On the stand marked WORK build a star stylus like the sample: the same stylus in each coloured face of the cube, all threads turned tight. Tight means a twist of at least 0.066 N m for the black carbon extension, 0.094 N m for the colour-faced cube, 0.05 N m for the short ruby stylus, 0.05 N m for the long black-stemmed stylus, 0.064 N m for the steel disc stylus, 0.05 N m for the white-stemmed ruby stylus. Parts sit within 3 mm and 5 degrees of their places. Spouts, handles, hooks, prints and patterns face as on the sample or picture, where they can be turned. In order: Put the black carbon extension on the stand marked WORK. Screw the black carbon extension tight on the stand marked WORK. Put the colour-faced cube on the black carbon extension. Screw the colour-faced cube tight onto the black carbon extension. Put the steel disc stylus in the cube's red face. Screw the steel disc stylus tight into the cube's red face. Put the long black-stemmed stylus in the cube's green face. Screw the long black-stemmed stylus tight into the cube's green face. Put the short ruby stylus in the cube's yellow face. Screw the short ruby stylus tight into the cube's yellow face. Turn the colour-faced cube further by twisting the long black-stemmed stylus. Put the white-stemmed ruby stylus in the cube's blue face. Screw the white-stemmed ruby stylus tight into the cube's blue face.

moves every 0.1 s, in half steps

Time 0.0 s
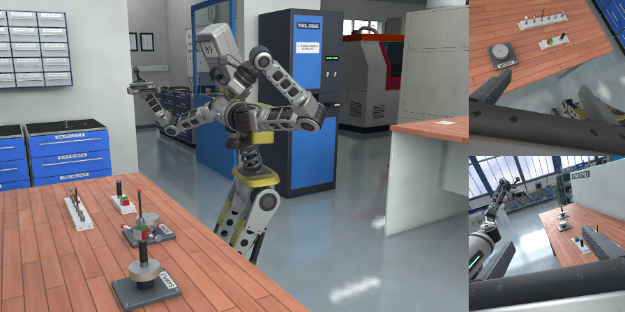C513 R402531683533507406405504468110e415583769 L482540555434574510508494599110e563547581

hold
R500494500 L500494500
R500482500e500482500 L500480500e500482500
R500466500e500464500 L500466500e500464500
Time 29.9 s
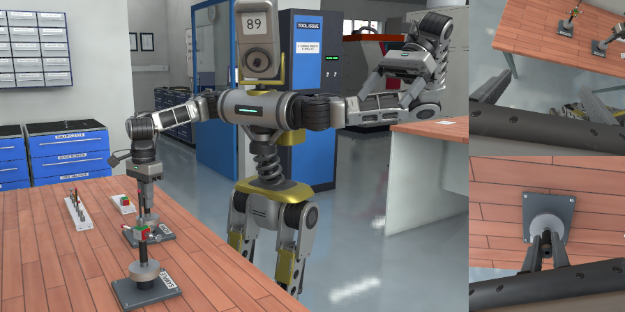C513 R437599512500600500434500575016e420554582 L581524474439574473453493588110e635531539

R500500500500618500500
R500500500500618500500
R500500500500616500500
R500500500500616500500
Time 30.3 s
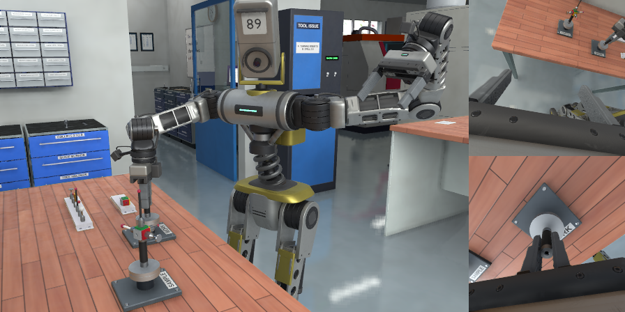C513 R437599512500600500517500599016e420556582 L581524474439574473453494588110e635531539

R500500500500618500500
R502498499500612500500
R502498499500586500500
R502498499500556500510
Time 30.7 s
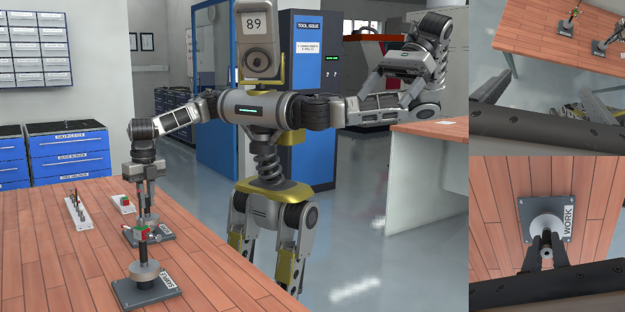C513 R437599513500600500579500562016e421559581 L581524474439574473453494588110e635531539

R502498499500530500500
R500500500
hold
hold
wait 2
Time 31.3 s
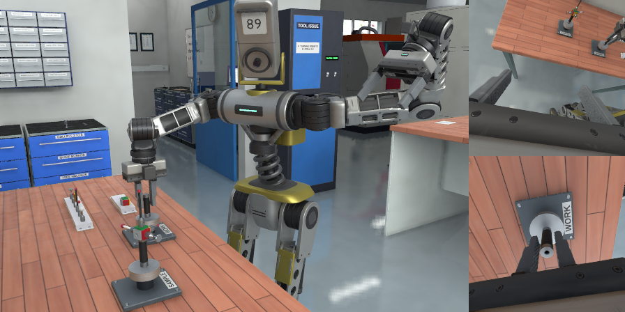C513 R438599512500600500584500555026e422559581 L581524474439574473453494588110e635531539

hold
R500500500500450500500
R500500500500402500500
R500500500500386500500
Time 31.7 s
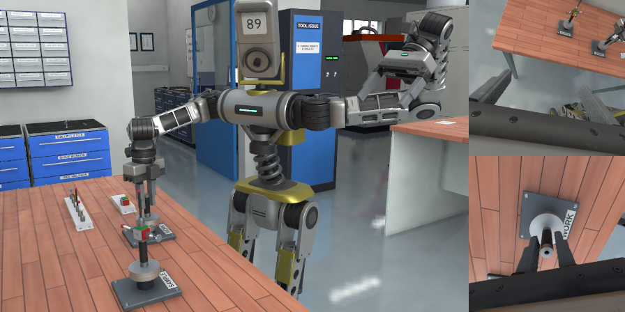C513 R438599512500600500549500587026e421558581 L581524474439574473453494588110e635531539

R500500500500384500500
R500500500500384500500
R498500501500384500500
R498500501500384500500
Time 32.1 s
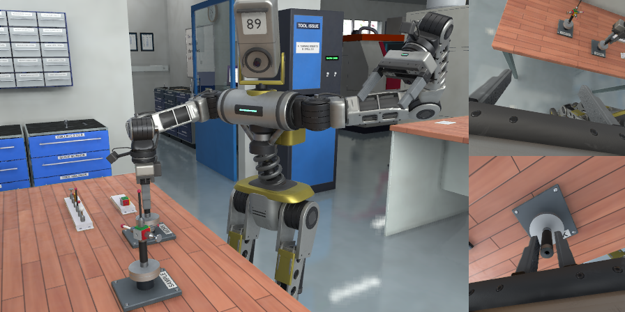C513 R437599512500600500463500593026e420555582 L581524474439574473453494588110e635531539

R500500500500382500500
R502500499500382500500
R500500500500384500500
R500500500500384500500
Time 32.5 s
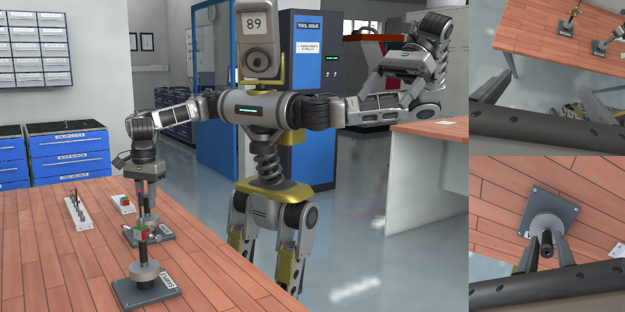C513 R438599512500600500405500530026e419552582 L581524474439574473453494588110e635531539

R500500500500384500500
R500500500500384500500
R500500500500384500500
R500500500500384500500
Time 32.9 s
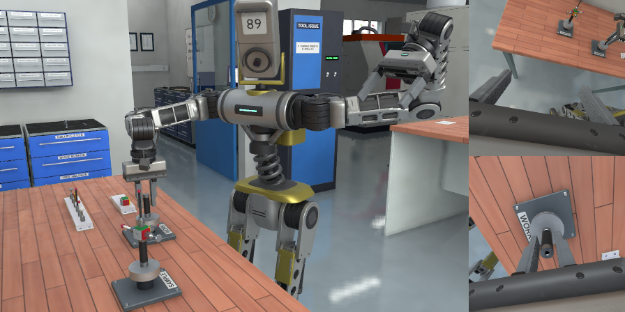C513 R438599512500600500417500445026e419550582 L581524474439574473453494588110e635531539

R500500500500384500500
R500500500500384500500
R500500500502382499500
R500500500502382499500
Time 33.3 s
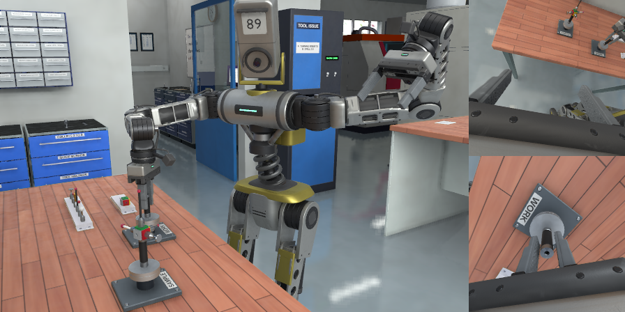C513 R438599512500600500491500400026e419549582 L581524474439574473453494588110e635531539

R500500500500390500500
R500500500500414500500
R500500500500444500487
R500500500500472500500
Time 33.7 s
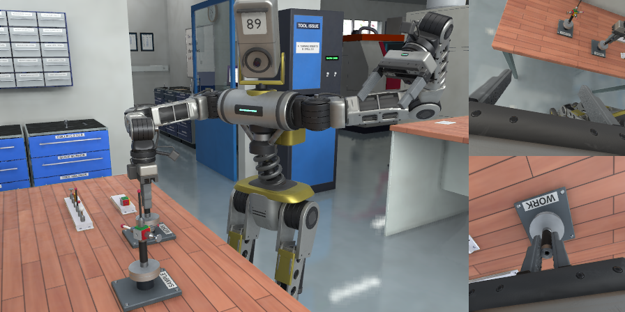C513 R438599512500600500546500411016e418548582 L581524474439574473453494588110e635531539

R500500500500490500500
hold
hold
R500500500500550500500e502510499
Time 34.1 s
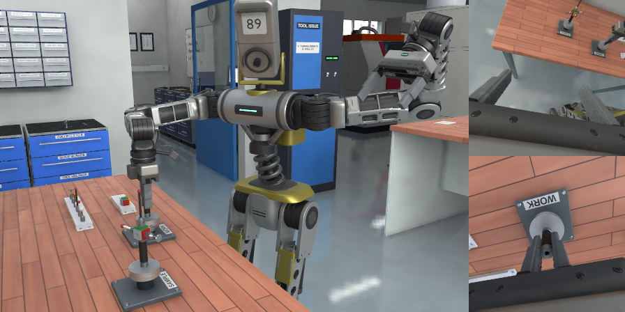C513 R438599512500600500543500410016e418548582 L581524474439574473453494588110e635531539

R500500500500600500500
R500500500500616500500
R500500500500616500500
R500500500500616500500
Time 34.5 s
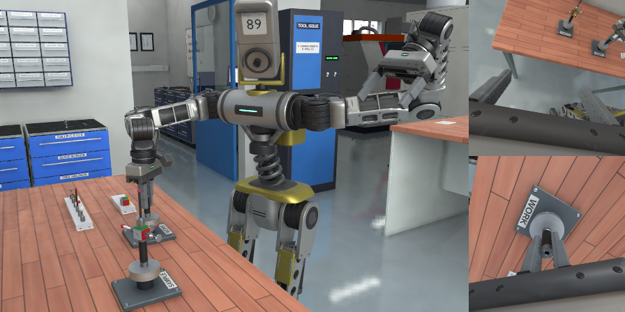C513 R438599512500600500458500409016e419550582 L581524474439574473453494588110e635531539

R500500500500616500500
R500500500500616500500
R500500500500616500500
R500500500500616500500
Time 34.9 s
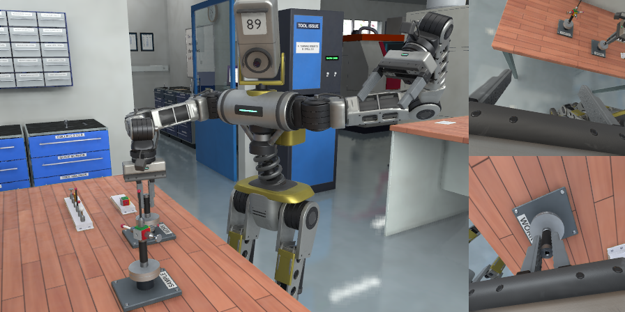C513 R438599512500600500403500475016e419551582 L581524474439574473453494588110e635531539

R500500500500616500500
R500500500500616500500
R500500500500616500500
R500500500500616500500
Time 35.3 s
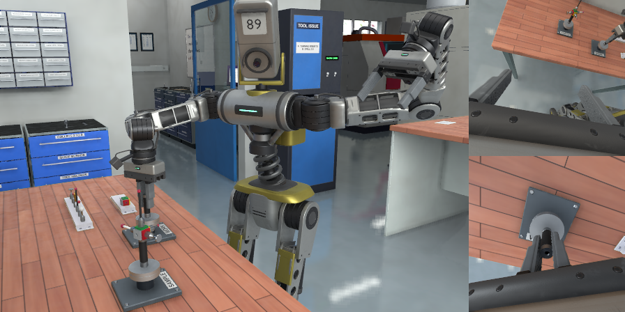C513 R438599512500600500419500559016e419553582 L581524474439574473453494588110e635531539

R500500500500616500500e504516499
R500500500500618500500
R500500500500618500500
R500500500500616500500
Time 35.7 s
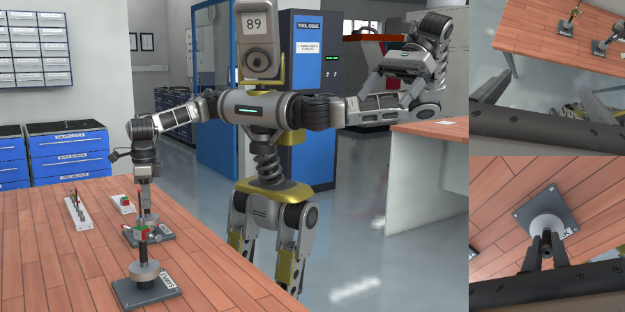C513 R437599512500600500496500600016e420556582 L581524474439574473453494588110e635531539

R500500500500616500500
R500500500500616500500
R500500500500612500500
R500500500500586500500
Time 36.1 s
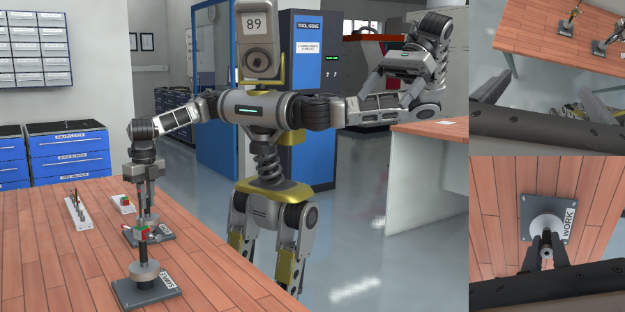C513 R437600512500600500572500570016e421558582 L581524474439574473453494588110e635531539

R500498500500556500510
R500498500500528500500
R502500499500510500500
hold
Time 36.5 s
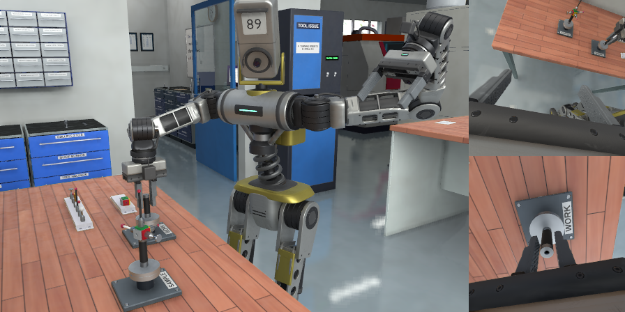C513 R438599512500600500584500555026e421559581 L581524474439574473453494588110e635531539

hold
hold
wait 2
R500500500500450500500
R498500501500402500500
